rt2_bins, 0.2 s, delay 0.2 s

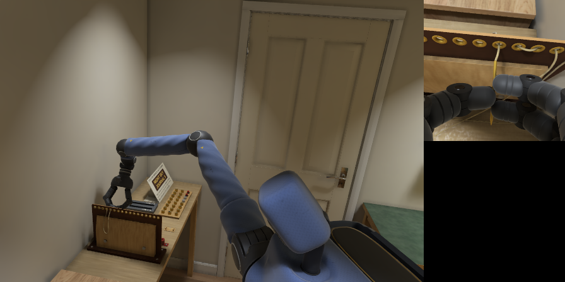R 511 -943 196, 26 54 -80, 91 -40 2, 0, tips 0 -10 158, 15 8 160, -15 7 160. Base. Camera 442 474 1073, -26 -91 -33, -97 25 7

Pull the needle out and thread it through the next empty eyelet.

0 117 108 140 105 119 138 255 128 127 130 128 129 128 128 128 129 128 128 128
